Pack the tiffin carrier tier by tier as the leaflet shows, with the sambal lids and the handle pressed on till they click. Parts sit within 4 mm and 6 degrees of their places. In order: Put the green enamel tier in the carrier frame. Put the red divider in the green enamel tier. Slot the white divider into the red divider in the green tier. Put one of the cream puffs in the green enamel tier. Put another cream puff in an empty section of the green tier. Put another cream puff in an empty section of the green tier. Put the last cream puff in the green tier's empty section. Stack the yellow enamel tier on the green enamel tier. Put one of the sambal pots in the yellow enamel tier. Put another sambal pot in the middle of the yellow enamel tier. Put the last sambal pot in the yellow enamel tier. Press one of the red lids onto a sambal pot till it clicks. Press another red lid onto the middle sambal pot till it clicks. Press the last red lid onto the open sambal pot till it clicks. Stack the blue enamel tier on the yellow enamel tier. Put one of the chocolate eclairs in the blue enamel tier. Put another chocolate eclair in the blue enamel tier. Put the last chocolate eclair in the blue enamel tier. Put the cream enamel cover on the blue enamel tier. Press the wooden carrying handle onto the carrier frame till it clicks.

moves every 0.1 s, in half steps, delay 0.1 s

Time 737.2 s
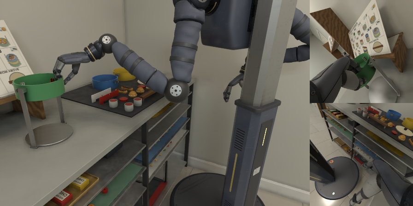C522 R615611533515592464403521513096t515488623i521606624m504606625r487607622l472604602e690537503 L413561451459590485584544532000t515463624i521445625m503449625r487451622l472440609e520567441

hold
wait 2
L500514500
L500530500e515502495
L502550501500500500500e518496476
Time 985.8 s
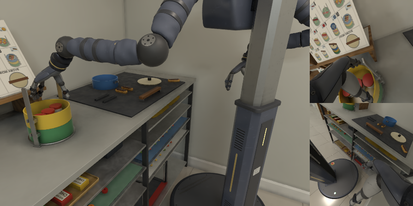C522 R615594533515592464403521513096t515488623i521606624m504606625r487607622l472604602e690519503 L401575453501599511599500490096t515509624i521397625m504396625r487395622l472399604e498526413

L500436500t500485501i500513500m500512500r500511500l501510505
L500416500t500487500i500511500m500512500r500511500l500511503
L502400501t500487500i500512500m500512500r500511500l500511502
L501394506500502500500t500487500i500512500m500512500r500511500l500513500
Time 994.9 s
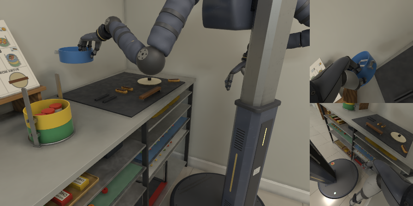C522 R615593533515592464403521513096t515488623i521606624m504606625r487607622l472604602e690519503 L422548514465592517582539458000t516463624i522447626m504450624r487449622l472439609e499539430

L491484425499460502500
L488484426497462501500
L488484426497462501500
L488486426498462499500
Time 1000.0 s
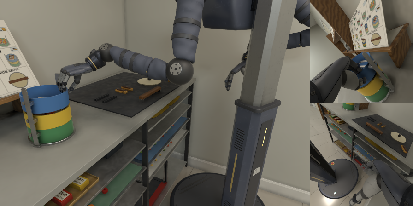C522 R615593533515592464403521513096t515488623i521606624m504606625r487607622l472604602e690519503 L413573454464592483579540546000t516463624i522447625m504450624r487449621l472441609e521548435

L502506501t499496499i499503499m500501500r500501500
Lt500501500i500499500m500499500r500499500l500499500
Lt500502500i500498500m500498500r500498500l500498500
Lt500503500i501497500m500496500r500496500l500498500
Lt500504500i500496500m500495500r500496500l500498500
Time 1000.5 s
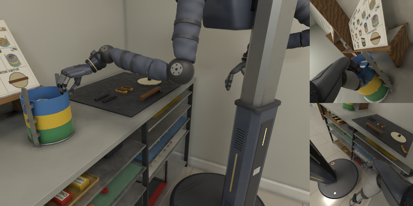C522 R615594533515592464403521513096t515488623i521606624m504606625r487607622l472604602e690519503 L413574454463592484579540547003t516465624i522445626m504448624r487448622l472439609e522548435

Lt499509500i500490500m500488501r500490500l500493500
Lt499505500r500492499
Li499494500m500493501r500491500l500496500
Lm500497500
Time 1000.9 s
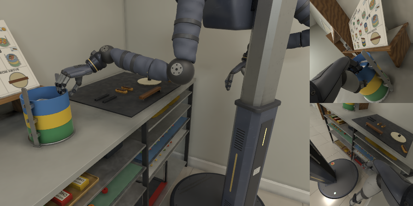C522 R615594533515592464403521513096t515488623i521606624m504606625r487607622l472604602e690519503 L413574454463592484579540547021t515472624i522436625m504437625r487438621l472432609e522548435

L500498500
L500484500m500499500
L500468500
L500464500
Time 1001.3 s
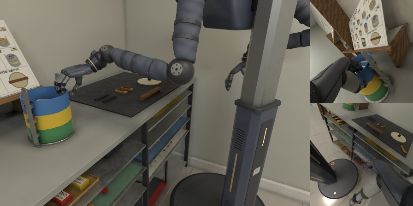C522 R615594533515592464403521513096t515488623i521606624m504606625r487607622l472604602e690519503 L413572454463592484579540547022t515472624i521434626m504435625r487434622l472432609e521548435

L500468500
L500482500
hold
hold
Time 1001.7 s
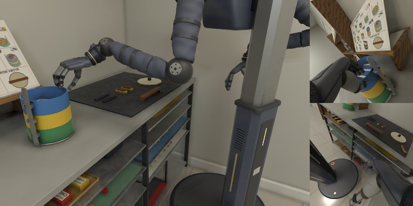C522 R615594533515592464403521513096t515488623i521606624m504606625r487607622l472604602e690519503 L413567454463592484579540547022t515472624i521434626m504435625r487434622l472432609e521548435

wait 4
Lt500501500i500498500m500501500
Lt499509502i499488502m500507496r500505497l500501499
Lt499524502i497474502m501521476r501518485l503513494
Lt500533499i495467498m502521459r503527464l506525480
Lt501530497i496474496m501511462r503519455l506526463
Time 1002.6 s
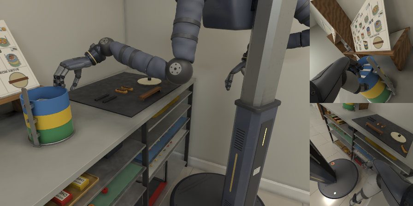C522 R615594533515592464403521513096t515488623i521606624m504606625r487607622l472604602e690519503 L413567454463592484579540547047t514494626i518408627m505456599r489454603l476447601e521548435

Lm501502478r501506467l503514459
Lm501499490r500499482l501503474
Lr500498494
Lm500499497r500499496l500499497
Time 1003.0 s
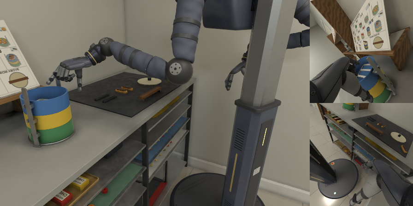C522 R615594533515592464403521513096t515488623i521606624m504606625r487607622l472604602e690519503 L413567454463592484579540547071t515512623i516394624m506457576r490460568l479461561e521548435

L502496504500502500500t499488501i499508501
L508486510501508498500t499484501i499511501l500500499
L516484520499516497500t500486501i500512501
L526488529500524496500t500488500i500513500e515488467
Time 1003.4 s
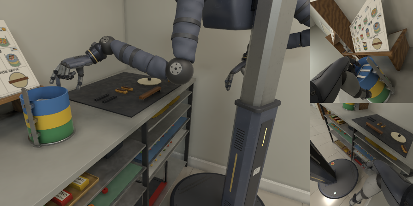C522 R615594533515592464403521513096t515488623i521606624m504606625r487607622l472604602e690519503 L414565456463592486581539544053t515499624i515404625m506456574r490460566l479461560e521547434

L534496539503532495500t500487500i500513500e519484460
L537502546502536494500t500487500i500512500e523482458
L539506547502538494500t500489500i500513500e520480458
L540508549502540494500t500499500i500503500e516478458
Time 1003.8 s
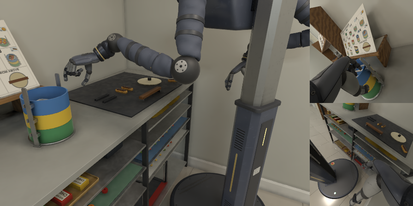C522 R615593533515592464403521513096t515488623i521606624m504606625r487607622l472604602e690519503 L423565466465594496591535520028t515482625i515422625m506456574r490460566l479461560e526543424

L540510549502540494500t501494499i501508499m500500498r500500498l500500498e509476456
L538512548502538494500t500498500i500504500m500501500r500500501l501500500e503472459
L540514549500538493500t500497500m500500501r500500501l500500501e496472462
L538514551499540494500t500495499i500505499m500500501r499500500l500500501e489470462
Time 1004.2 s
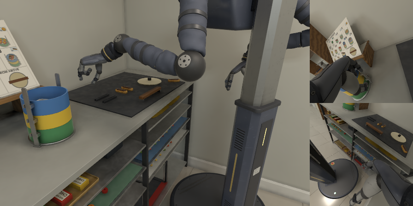C522 R615593533515592464403521513096t515488623i521606624m504606625r487607622l472604602e690519503 L431568477469595505595531493021t515479624i515428625m506457574r490460566l479461559e527538416

L537516550499540494500t500501500i499500500r499500500
L534516551499538494500t500501500i500499500r501500500
L530514553499538494500r501500500
L527514553499540494500
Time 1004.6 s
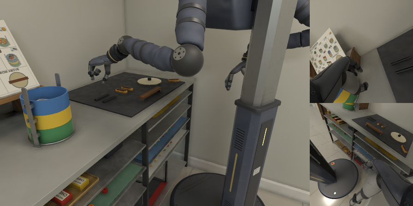C522 R615594533515592464403521513096t515488623i521606624m504606625r487607622l472604602e690519503 L439571489476596512590527465021t515478624i515428625m506457574r491460566l479461560e521532410

L526514555497540493500
L524514556497538493500
L522514557497538493500
L522516557496540495500
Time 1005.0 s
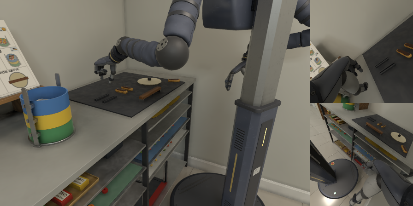C522 R615593533515592464403521513096t515488623i521606624m504606625r487607622l472604602e690519503 L445574501484598515577522440021t515478624i516428625m506457574r491460566l479461560e508526408

L521514559496540495500
L519514560496538495500
L516512560498538496500
L515514562498540496500
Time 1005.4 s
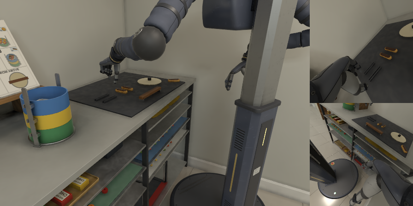C522 R615593533515592464403521513096t515488623i521606624m504606625r487607622l472604602e690519503 L449578514491598515557518420021t515479624i516428625m506456574r491460566l479461560e491520411

L515514562495540497500
L515514562494538498500
L515514562495538497500
L512514563495538497500
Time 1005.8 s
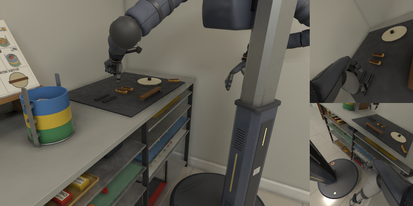C522 R615593533515592464403521513096t515488623i521606624m504606625r487607622l472604602e690519503 L453581527497599513532513406021t515479624i516428625m506456574r491460566l479461560e475514422

L511512564496540500500
L511512564496540500500
L511512564496538500500
L513514565496538500500
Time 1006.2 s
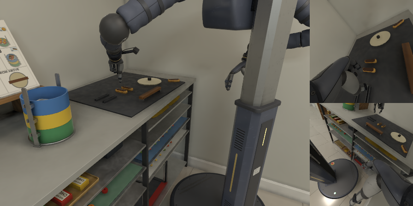C522 R615593533515592464403521513096t515488623i521606624m504606625r487607622l472604602e690519503 L455584538500600509508509401021t515479624i516428625m506456574r491460566l479461560e468514433

L513514565494540501500
L511514567494540501500
L510514566494540501500
L510514566494538501500
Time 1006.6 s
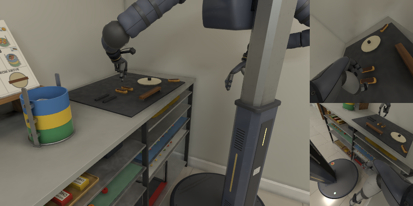C522 R615593533515592464403521513096t515488623i521606624m504606625r487607622l472604602e690519503 L457587552502600504479505402021t515479624i516428625m506456574r491460566l479461560e466520450

L509512560495536504500
L507510552495532504500
L504508541498526503500
L505506529499518502500
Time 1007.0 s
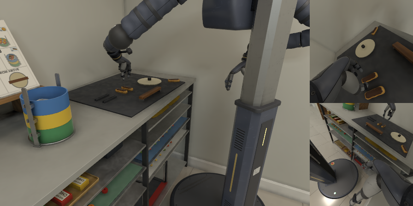C522 R615594533515592464403521513096t515488623i521606624m504606625r487607622l472604602e690519503 L459590565501600500453501412021t515479624i516428625m506456574r491460566l479461560e468523473

L504504517
L501500506500502500500
hold
hold
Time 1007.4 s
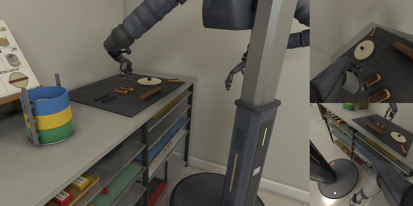C522 R615594533515592464403521513096t515488623i521606624m504606625r487607622l472604602e690519503 L459590567501600500449500414021t515479624i516428625m506456574r491460566l479461560e469524476

hold
hold
L500512500
L498526499499502502500
L498540499
